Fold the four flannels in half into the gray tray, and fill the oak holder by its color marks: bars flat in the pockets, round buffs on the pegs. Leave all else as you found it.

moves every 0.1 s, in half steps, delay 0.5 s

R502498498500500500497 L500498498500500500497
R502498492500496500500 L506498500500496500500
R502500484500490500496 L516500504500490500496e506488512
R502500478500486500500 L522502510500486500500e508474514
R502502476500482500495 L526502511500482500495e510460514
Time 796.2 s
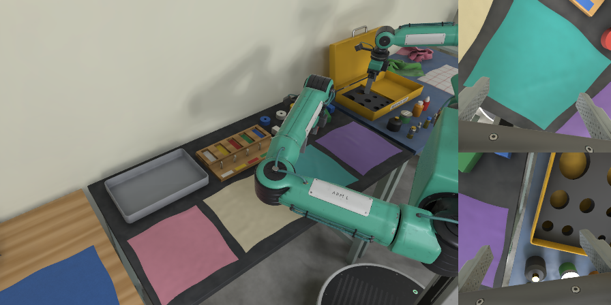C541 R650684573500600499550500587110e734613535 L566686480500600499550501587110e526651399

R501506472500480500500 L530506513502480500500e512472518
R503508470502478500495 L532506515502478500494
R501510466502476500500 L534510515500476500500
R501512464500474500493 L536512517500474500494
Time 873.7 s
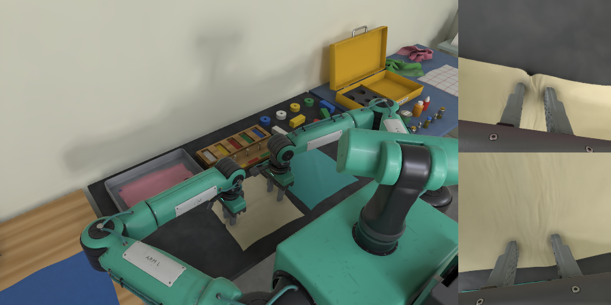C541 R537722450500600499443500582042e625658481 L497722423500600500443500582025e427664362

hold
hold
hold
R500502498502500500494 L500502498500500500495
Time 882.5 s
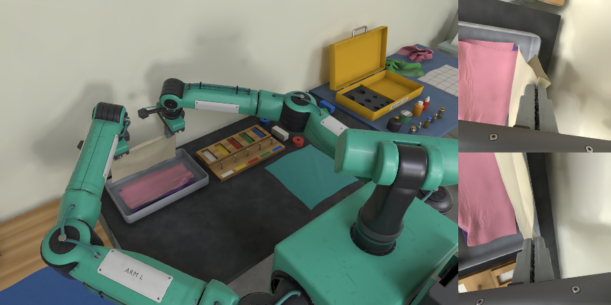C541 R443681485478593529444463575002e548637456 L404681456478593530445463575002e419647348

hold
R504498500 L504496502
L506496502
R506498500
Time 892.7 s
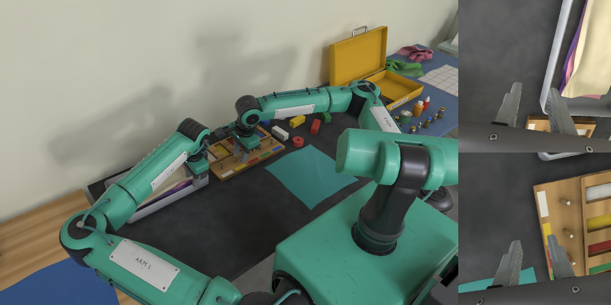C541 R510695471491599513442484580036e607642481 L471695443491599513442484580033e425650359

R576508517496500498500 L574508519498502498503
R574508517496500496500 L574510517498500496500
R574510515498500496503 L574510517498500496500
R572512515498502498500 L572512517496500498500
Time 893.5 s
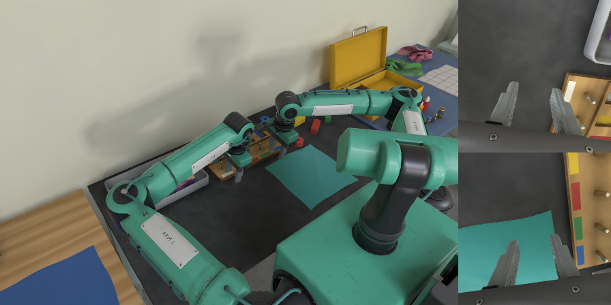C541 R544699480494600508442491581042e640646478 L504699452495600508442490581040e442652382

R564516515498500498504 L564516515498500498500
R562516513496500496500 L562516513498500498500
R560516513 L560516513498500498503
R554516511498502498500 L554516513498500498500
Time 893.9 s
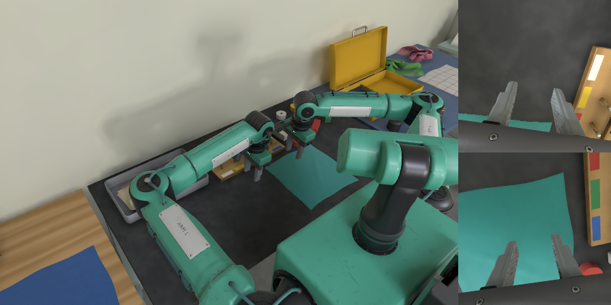C541 R559702484496600505442494582042e654648473 L520702456496600505443494582043e453654391

R552516511 L552516511
R550516511498500498500 L550516509500502498500
R546516509 L546516509498502498500
R544516507498500498503 L542516509498500498500
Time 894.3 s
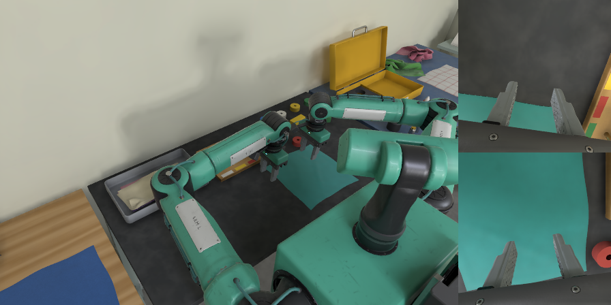C541 R573706487498600503442496582046e666651467 L534706460497600503443496582046e464656398

R540514507 L540516509500500498503
R536512507500500498500 L538514507500500498500
R532510505500500498500 L532512505
R518506502 L518506502500500498500
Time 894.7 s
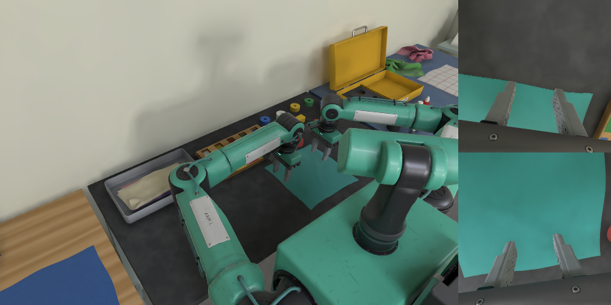C541 R585710490499600501443498582046e674653461 L545710462499600501443498582046e474658402

hold
hold
hold
hold
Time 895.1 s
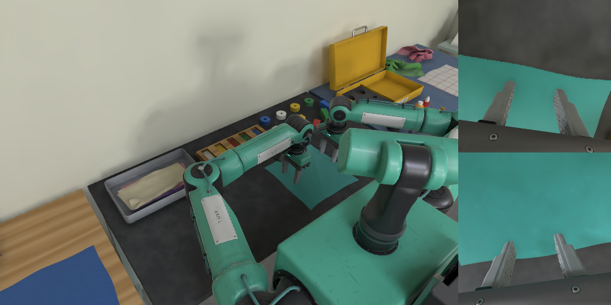C541 R593714492500600500443500582049e680654456 L553714465500600500443500582049e482660405

hold
hold
hold
R498496496 L496498496
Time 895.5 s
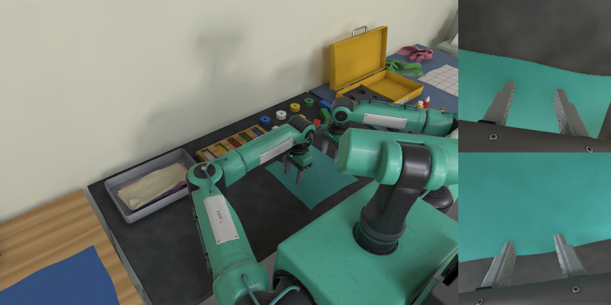C541 R594714492500600500443500582049e680654456 L554714465500600500443500582049e482660405

R496496496 L496498494
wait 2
L500498498
hold
R500504498 L500502498
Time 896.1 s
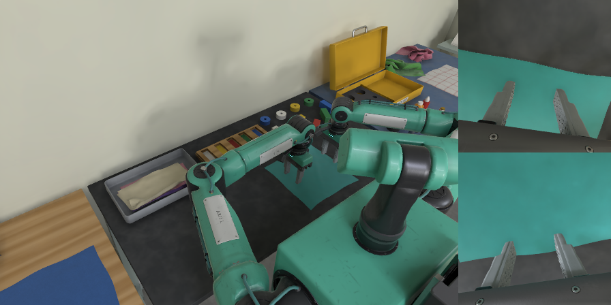C541 R593714492500600500443500582049e680654456 L554714465500600500443500582049e482660405

R502510498 L500510498
R502516496 L500516498
R502518496 L500520496
R500520498 L502520496
R502520498 L502520498
R502518498 L500518498
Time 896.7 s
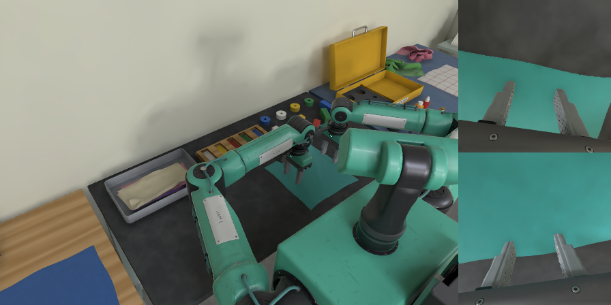C541 R594715492500600500443500582049e680654456 L554715465500600500443500582049e482661405

R502514498 L500514498
R500508496 L500508498
Le504508500
L500502498500500500497
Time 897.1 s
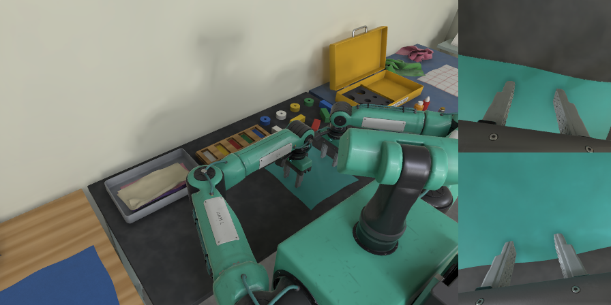C541 R594720492500600500443500582049e680655456 L554720465500600500443500582049e482663404

L500502498500500500496
hold
L500502496500500500503
hold
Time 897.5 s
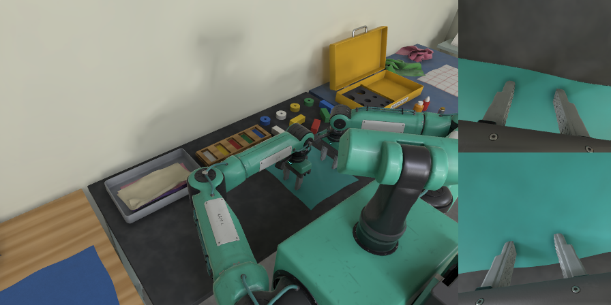C541 R594722492500600500443500582049e680655456 L554722465500600500443500582049e482665404

hold
L500502498500500500496
hold
L500502496500500500490
hold
L498502498500500500509
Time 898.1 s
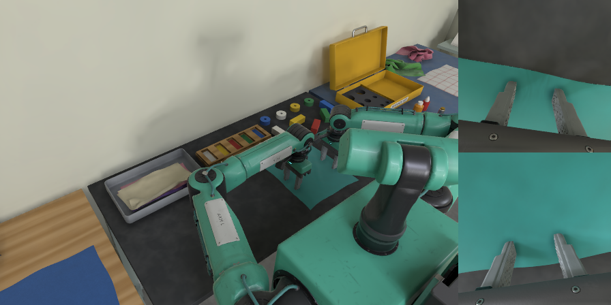C541 R594722492500600500443500582049e680655456 L554722465500600500443500582047e482665404

hold
hold
hold
L500502496500500500493
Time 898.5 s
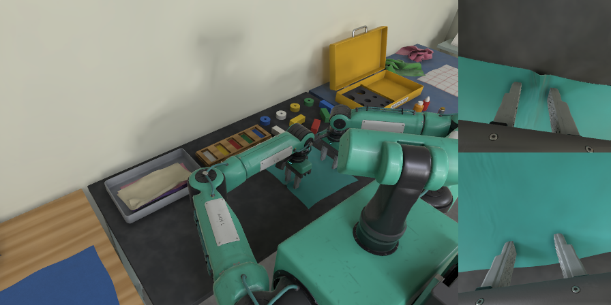C541 R594722492500600500443500582049e680655456 L554722465500600500443500582034e483665404

hold
hold
hold
R500502496500502500491 L500502498500500498495
hold
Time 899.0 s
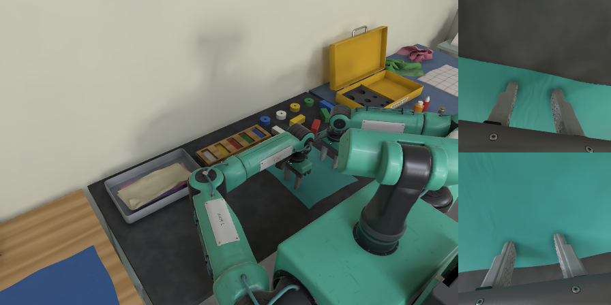C541 R594722492500600500443500582049e680655456 L554722465500600500443500582041e483665404

R498502498500500500500 L500502498500500500500
R498502498500500500503
hold
hold
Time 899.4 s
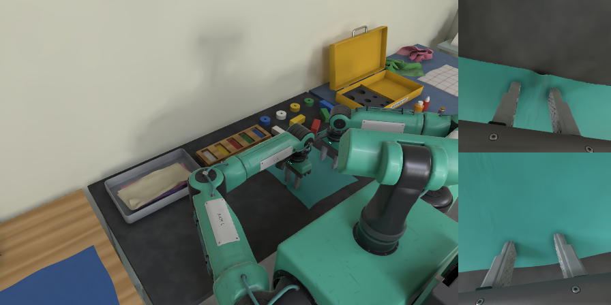C541 R594722492500600500443500582043e680655456 L554722465500600500443500582031e482665404

R500502498500500502492 L500502496500500500493
hold
hold
R498502498
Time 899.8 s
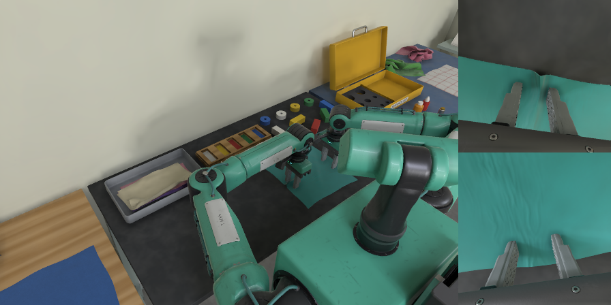C541 R594722492501600500443500582043e679655457 L554722465500600500443500582031e483665404

R498502498500500500495 L498502498500500500495
hold
hold
R500502498500500500494 L498502498500500498493
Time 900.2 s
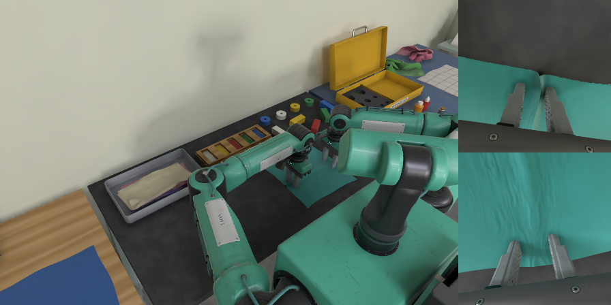C541 R594722492500600500443500582035e680655456 L554722464500600500443500582025e483665404

hold
hold
L500502498500500500503
R500502498502500500494 L500502498500500500496
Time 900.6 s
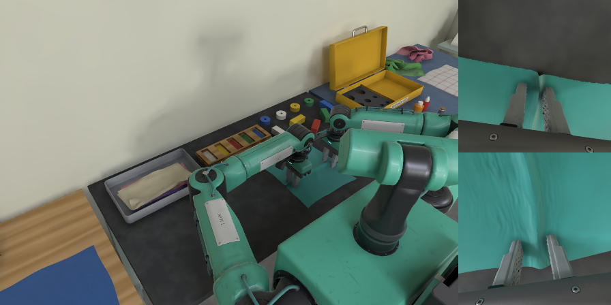C541 R594722492500600500443501582031e679655456 L554722464500600500443500582020e483665404

hold
hold
hold
R500502498500500500494 L500502496500500500496
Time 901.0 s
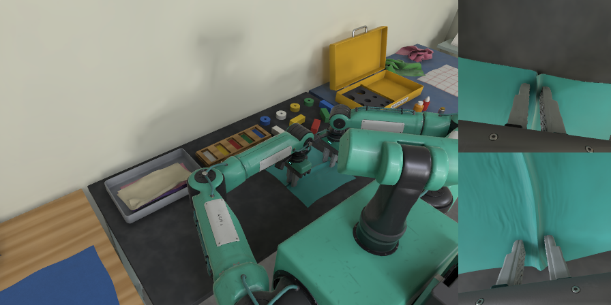C541 R594722492500600499443501582025e679655456 L554722465500600500444500583016e482665404

hold
L500502496500500500505
hold
R498502498500500500495 L500502498500500500495
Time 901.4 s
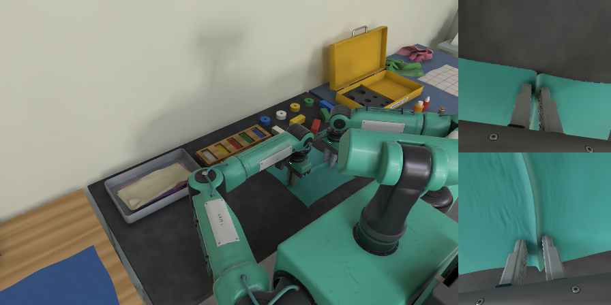C541 R594722492500600500443500582020e680655456 L554722465500600500444500583010e482665404

hold
hold
hold
R500502498500498502496
